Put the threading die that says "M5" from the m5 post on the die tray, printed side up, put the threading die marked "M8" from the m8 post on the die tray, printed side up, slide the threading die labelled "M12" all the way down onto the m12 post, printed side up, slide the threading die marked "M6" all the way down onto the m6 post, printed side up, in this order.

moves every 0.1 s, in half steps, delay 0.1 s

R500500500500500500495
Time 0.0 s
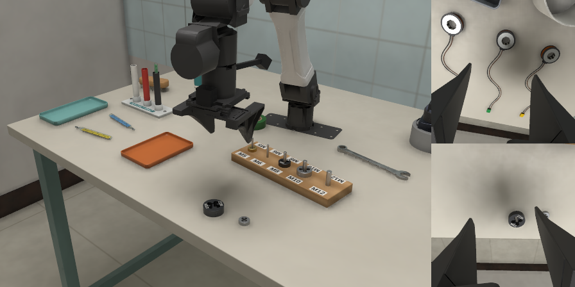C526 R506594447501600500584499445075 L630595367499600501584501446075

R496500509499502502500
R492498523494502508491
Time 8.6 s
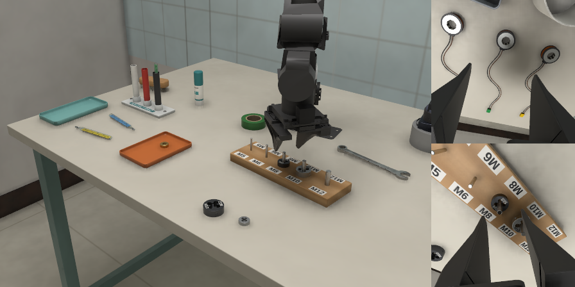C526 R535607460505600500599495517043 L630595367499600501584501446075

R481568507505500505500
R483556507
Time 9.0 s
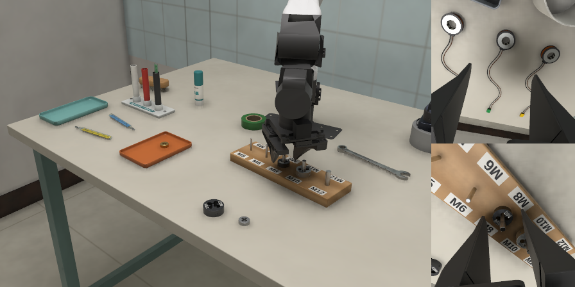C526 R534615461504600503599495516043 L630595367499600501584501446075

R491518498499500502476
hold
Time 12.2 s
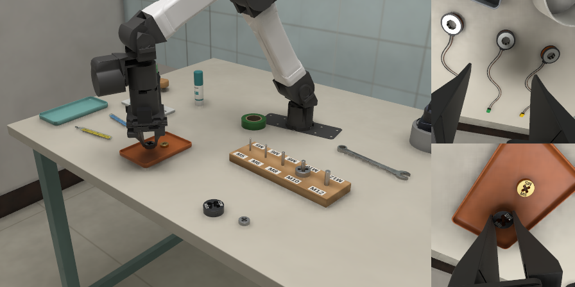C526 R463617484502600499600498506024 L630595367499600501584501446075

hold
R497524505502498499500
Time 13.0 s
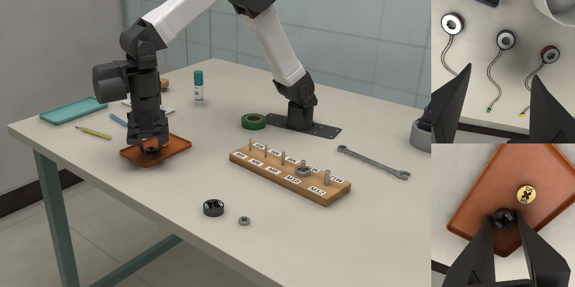C526 R463620484502600499600498507029 L630595367499600501584501446075

hold
hold
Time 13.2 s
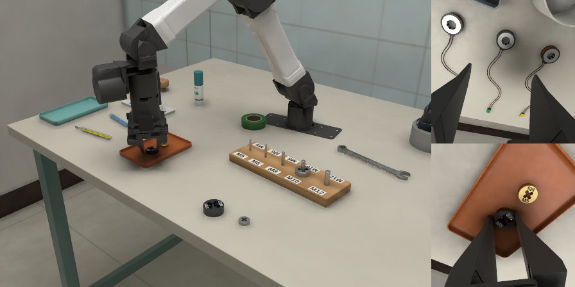C526 R463620484502600499600498507029 L630595367499600501584501446075

R511478493499502498500
R523440479497506497514
R537418453496508499500
R548406425496510499508
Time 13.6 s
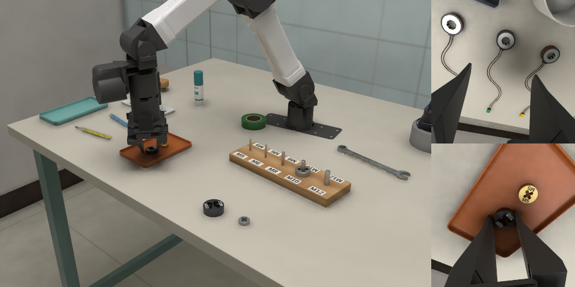C526 R463620484502600500600498506037 L630595367499600501584501446075

R564418392496508499500
R582446373499506496503
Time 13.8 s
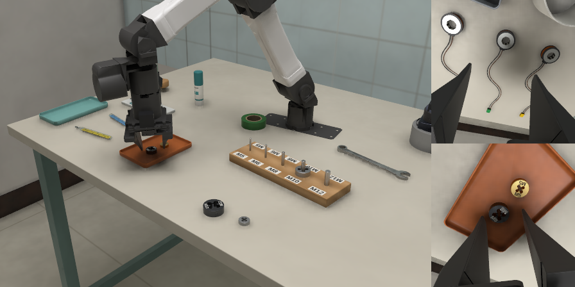C526 R465616481504600500600496506045 L630595367499600501584501446075

R598472369
R606490370504508491500
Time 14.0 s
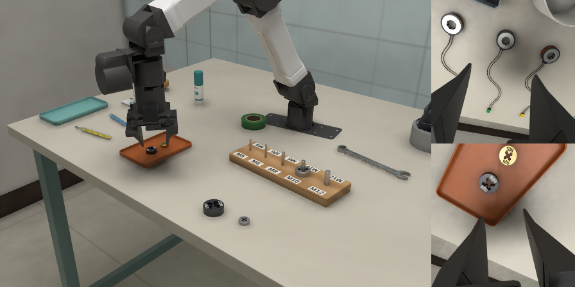C526 R470610470502600498600498507048 L630595367499600501584501446075

R606498370
R601504368506510492505
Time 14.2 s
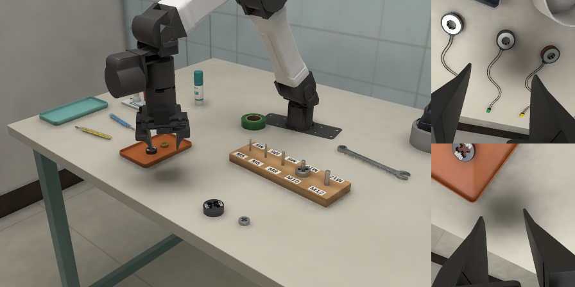C526 R475609464503600498600497508048 L630595367499600501584501446075

R597512367504508493500
R593516368505506495500
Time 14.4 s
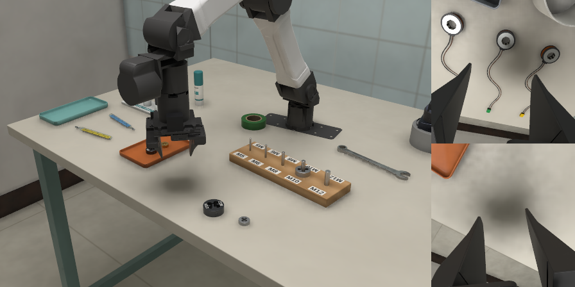C526 R482609455504600498600496508053 L630595367499600501584501446075

R587520376503506495500
R577524386503504497503
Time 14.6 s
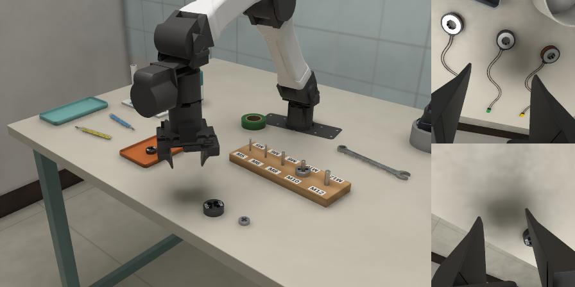C526 R488609445504600499600496509053 L630595367499600501584501446075

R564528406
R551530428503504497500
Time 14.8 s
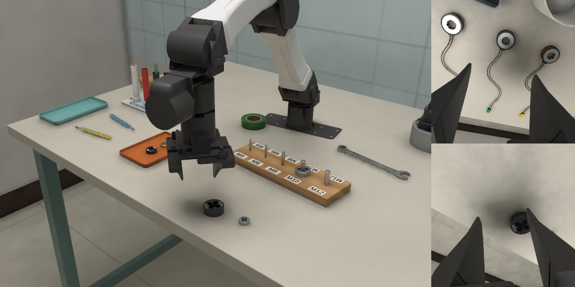C526 R493610436504600498599496510056 L630595367499600501584501446075

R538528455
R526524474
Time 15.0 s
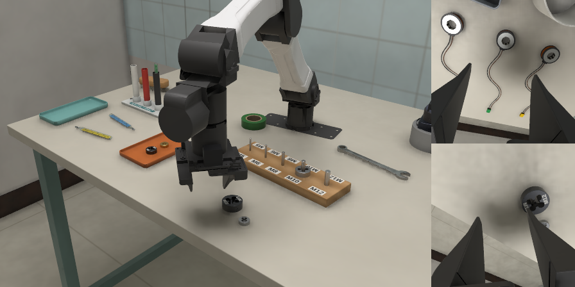C526 R497612430504600498599496510056 L630595367499600501584501446075

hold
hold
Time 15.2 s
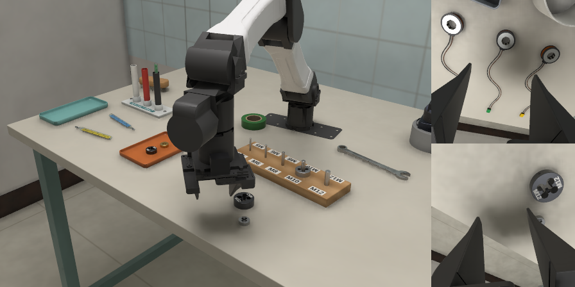C526 R499613427504600498599496510056 L630595367499600501584501446075

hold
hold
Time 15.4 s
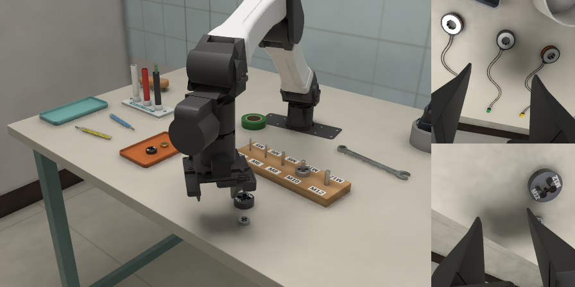C526 R499614427504600499599496509056 L630595367499600501584501446075

R513486501499498502500
R524470504496494507500
R544470511494490508500
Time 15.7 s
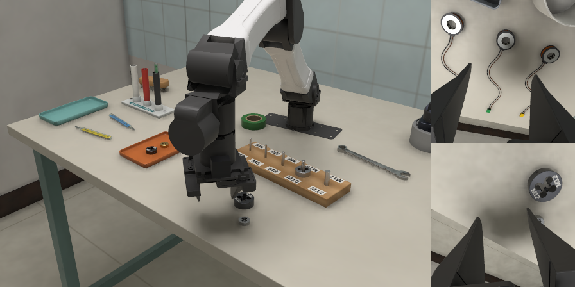C526 R499614427504600499600496509056 L630595367499600501584501446075

R565472520494488508500
R571478525494488508500
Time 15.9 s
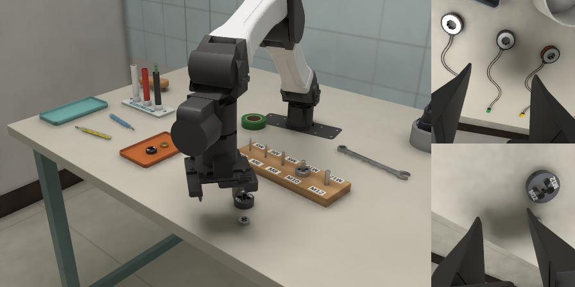C526 R501614428504600500599496510056 L630595367499600501584501446075

R564488522493490506500
R544500517
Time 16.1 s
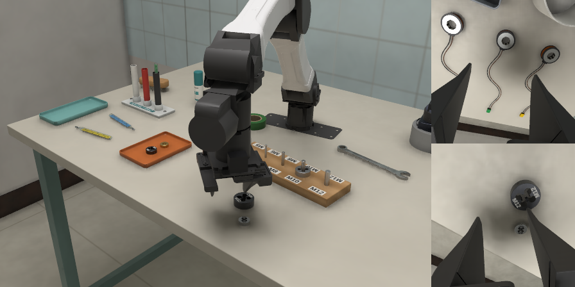C526 R506612430504600500599496514056 L630595367499600501584501446075

R526508512495498505500
R512506505495500505500
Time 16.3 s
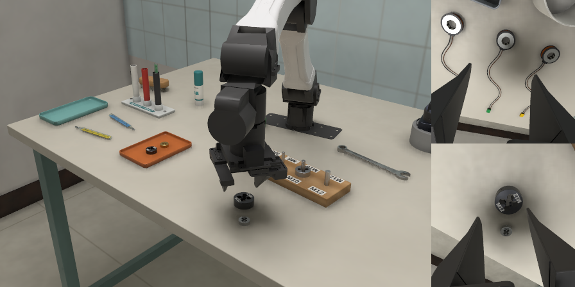C526 R511612432504600500599496516056 L630595367499600501584501446075

hold
hold
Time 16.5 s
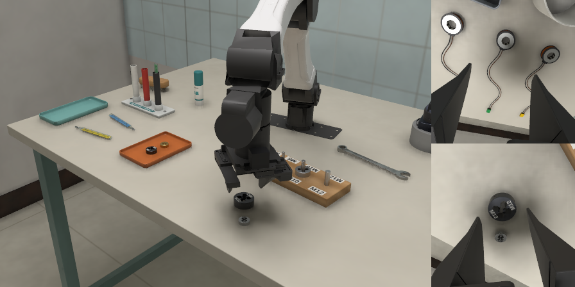C526 R513614434504600501598496517056 L630595367499600501584501446075

R498488492
R498492494
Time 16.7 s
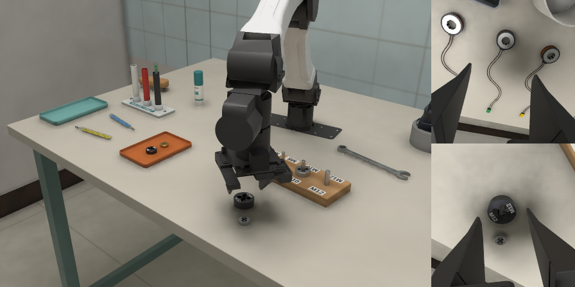C526 R513614434504600501599496517056 L630595367499600501584501446075

R497518497498502501500
R496544499499504496500
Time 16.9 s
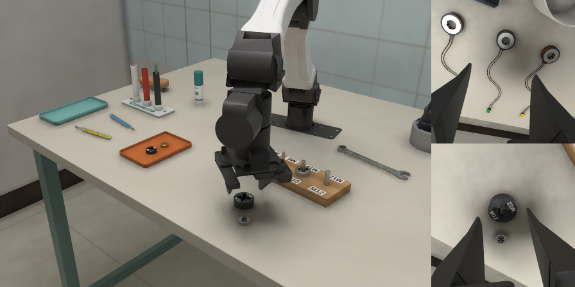C526 R512614433503600500599497517056 L630595367499600501584501446075

R496556501501504496500
R497560505503504495500
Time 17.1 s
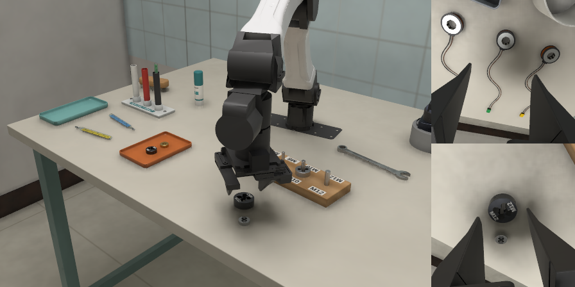C526 R512615433503600500599497517056 L630595367499600501584501446075

R499556504
R500546506
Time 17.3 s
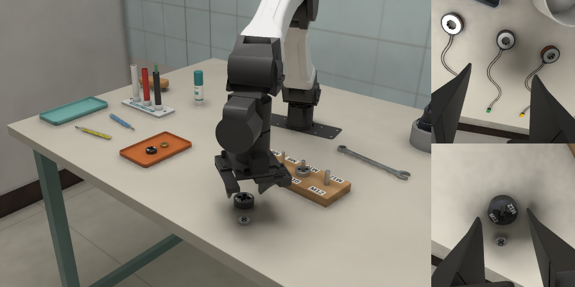C526 R512617433503600499599497516056 L630595367499600501584501446075

hold
R501522502501502496476
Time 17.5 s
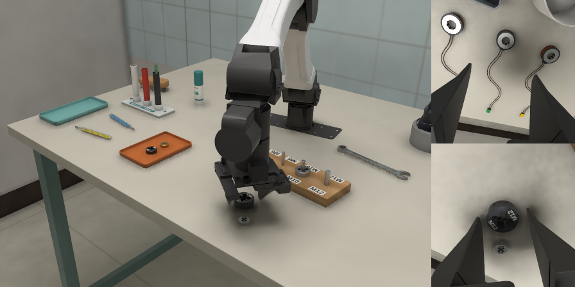C526 R512620434504600501599496516056 L630595367499600501584501446075

R501520502
R501520502
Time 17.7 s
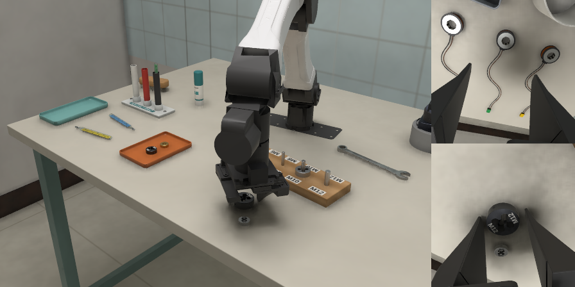C526 R512621434504600500599496516041 L630595367499600501584501446075

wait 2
R511476503501502496494
R524436504
R540402502497506497500
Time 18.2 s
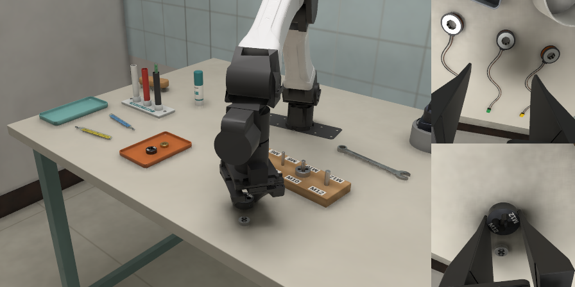C526 R512621434504600500599496516037 L630595367499600501584501446075

R558374499492508500500
R586374506
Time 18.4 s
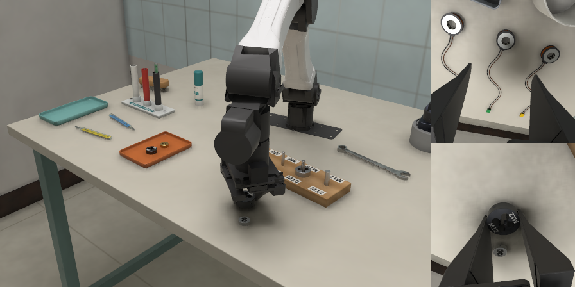C526 R513619434506600502599494516037 L630595367499600501584501446075

R620390516490508503500
R645420526492506500500
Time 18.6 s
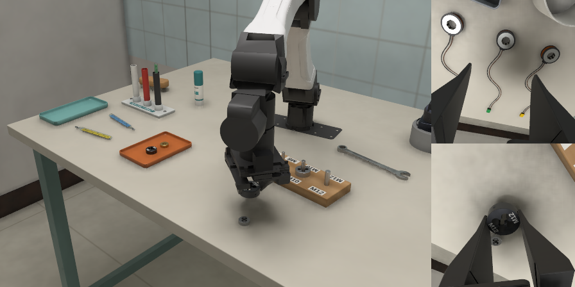C526 R516612434505600500599495515037 L630595367499600501584501446075

R658458533496504499500
R656490541501504496500
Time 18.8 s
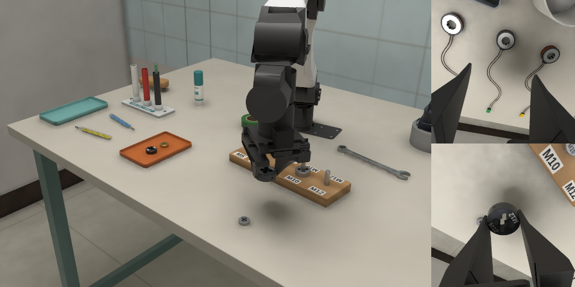C526 R524604433503600495599498516037 L630595367499600501584501446075

R641504539503504497500
R615508527499504498500
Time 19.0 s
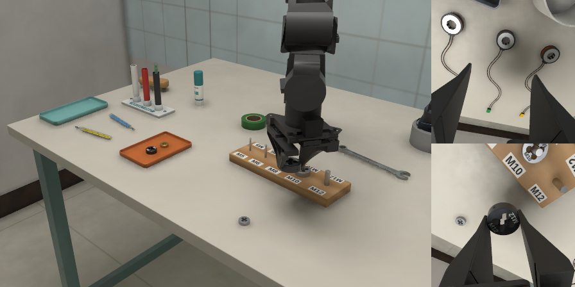C526 R536603436504600496598496517037 L630595367499600501584501446075

R590506518496504499500
R563506510
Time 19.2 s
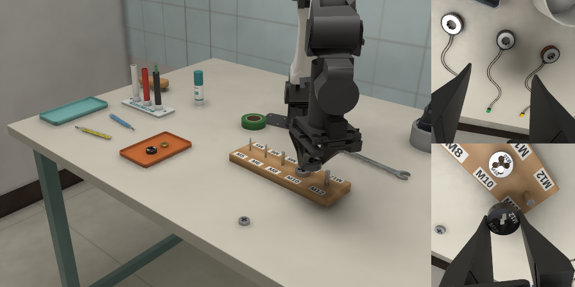C526 R545604439505600499598495518037 L630595367499600501584501446075

R539504508
R522502505494506500500
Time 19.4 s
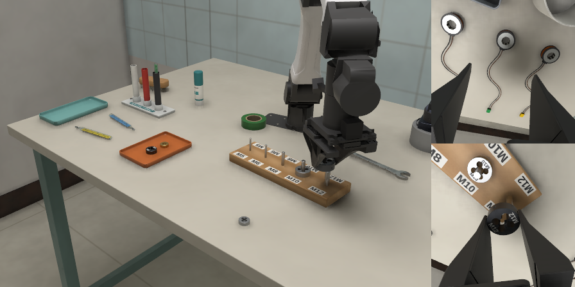C526 R550605441505600499598495519037 L630595367499600501584501446075

hold
hold
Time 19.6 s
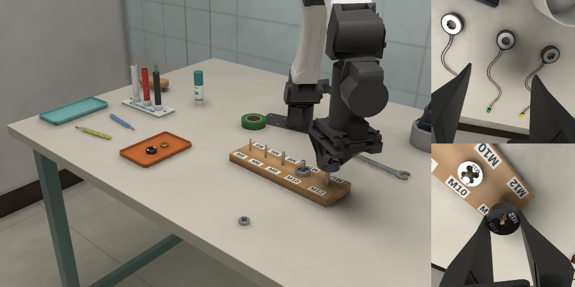C526 R552606442505600499598495518037 L630595367499600501584501446075

R505492497494502500500
hold
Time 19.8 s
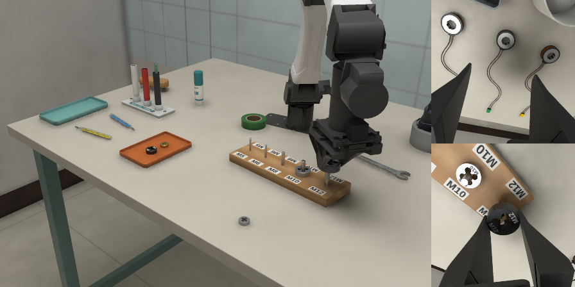C526 R552607442505600499598495517037 L630595367499600501584501446075

hold
R496494499497500503500
R489496499498500509500
R487496497
R489496499
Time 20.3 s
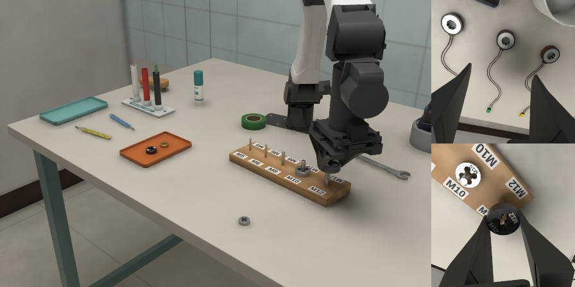C526 R552607441505600499598495517037 L630595367499600501584501446075

R491496498499500504500
hold
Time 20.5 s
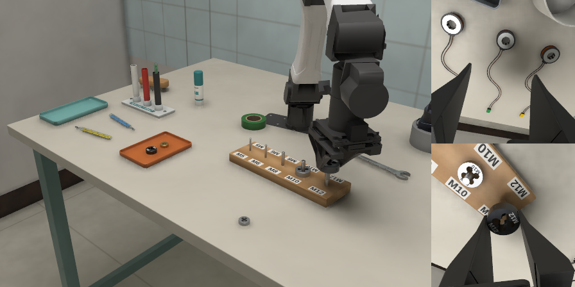C526 R551607441503600499599497517037 L630595367499600501584501446075

hold
R498508501504500501500
R501520502508500500500
R501526504510500499500
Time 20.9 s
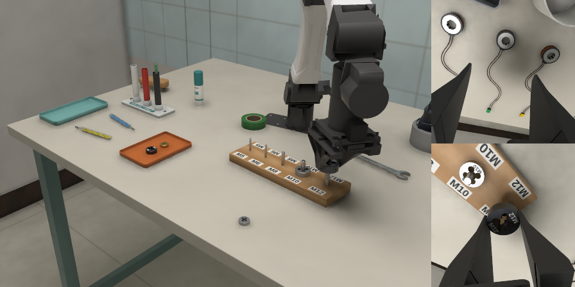C526 R551607441503600499599497517037 L630595367499600501584501446075

R501528504
R501524504508500500500
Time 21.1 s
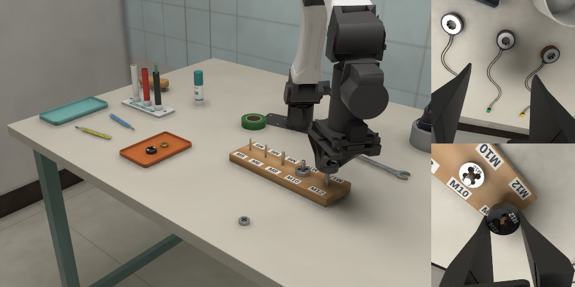C526 R551608442503600500599497517037 L630595367499600501584501446075

hold
R501510502
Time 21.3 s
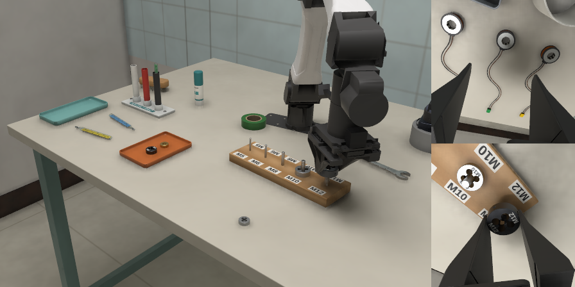C526 R551609442503600502599497517037 L630595367499600501584501446075

hold
R501512502
R498524499501500498500
R497540497501500496500
R498550499500500494500
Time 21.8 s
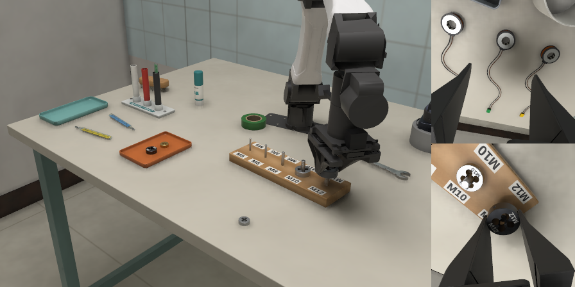C526 R551609442503600502599497517037 L630595367499600501584501446075

R499556502
R499552502
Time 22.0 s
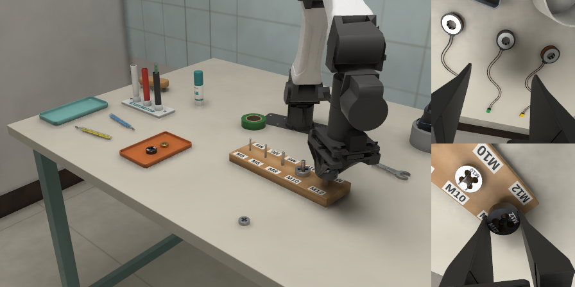C526 R551611442503600502599496516037 L630595367499600501584501446075

R499542504501500496500
R497532505
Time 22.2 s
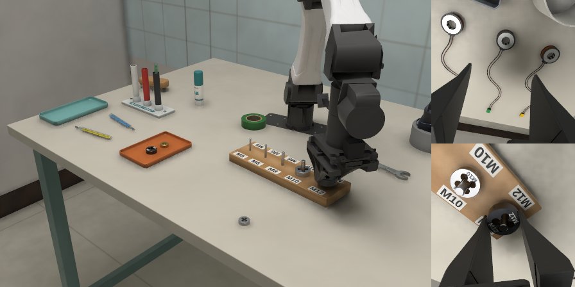C526 R551615442505600502599495516037 L630595367499600501584501446075

hold
hold
